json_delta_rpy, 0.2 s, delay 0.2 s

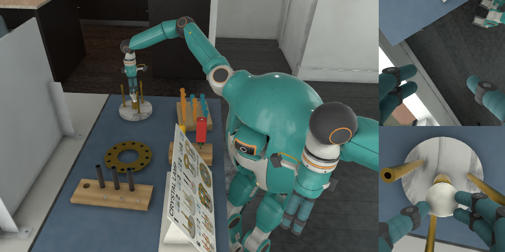R 206 -734 142, -1 0 -100, 39 92 0, 29, tips 0 -23 145, 12 23 146, -12 21 146. L 399 356 413, 1 0 -100, -96 -28 -1, 60, tips 0 39 145, 12 -38 146, -12 -38 146. Base. Camera 829 516 933, -50 -62 -60, -79 62 2

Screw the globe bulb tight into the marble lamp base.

{"right": {"position": {"x": -0.2, "y": -0.2, "z": -0.3}, "rotation": {"roll": -0.2, "pitch": 0.0, "yaw": -23.7}, "grip": 0.11}}
